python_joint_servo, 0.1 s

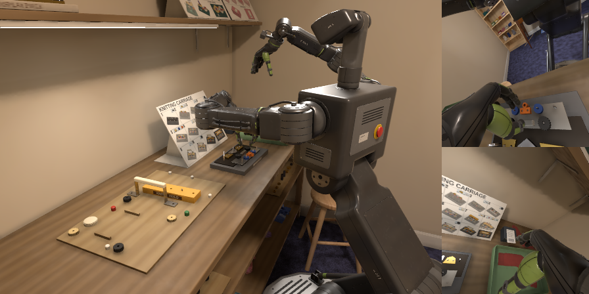R joints 114 35 -78 82 -102 93 -135, 563 -181 384, 0 0 -100, 100 0 0, 96, tips 15 -12 123, 21 106 124, 4 106 125, -13 107 122, -28 104 102. L joints 85 16 -88 68 122 -83 -84, 469 0 98, 0 0 -100, 67 74 0, 29, tips 15 -24 124, 24 -69 126, 6 -69 125, -10 -40 66, -22 -39 59. Torso joints 371. Base. Camera -452 853 574, 74 -57 -37, -61 -79 -1
right.servo_j([1.982, 0.615, -1.353, 1.434, -1.772, 1.622, -2.349])
right.gripper.move(0.096)
right.move_thumb(0.015, -0.012, 0.123)
right.move_index(0.021, 0.106, 0.124)
right.move_middle(0.004, 0.106, 0.125)
right.move_ring(-0.013, 0.107, 0.122)
right.move_little(-0.028, 0.104, 0.102)
left.servo_j([1.486, 0.284, -1.540, 1.184, 2.136, -1.448, -1.461])
left.gripper.move(0.029)
left.move_thumb(0.015, -0.024, 0.124)
left.move_index(0.024, -0.069, 0.126)
left.move_middle(0.006, -0.069, 0.125)
left.move_ring(-0.010, -0.040, 0.066)
left.move_little(-0.022, -0.039, 0.059)
torso.move(0.371)
base.move(0.000, 0.000, 0.000)

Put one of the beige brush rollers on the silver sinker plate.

right.servo_j([1.982, 0.618, -1.353, 1.435, -1.772, 1.622, -2.350])
left.servo_j([1.485, 0.281, -1.539, 1.183, 2.135, -1.447, -1.460])
left.move_thumb(0.015, -0.025, 0.124)
left.move_ring(-0.010, -0.040, 0.065)
left.move_little(-0.021, -0.040, 0.059)
base.move(-0.003, 0.009, 0.100)
